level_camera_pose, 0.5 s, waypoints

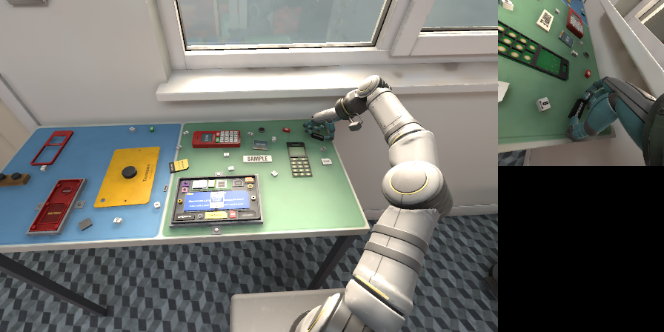R 222 524 598, 0 100 0, -87 1 49, 24, tips 13 14 91, 14 65 92, 5 36 62. Base. Head -3 48. Camera 1327, 0 74 67, 100 0 0
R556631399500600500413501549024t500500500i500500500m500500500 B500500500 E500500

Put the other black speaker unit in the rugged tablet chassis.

R556631399500600500413501549009t500505499i500495499m500500494 E499500
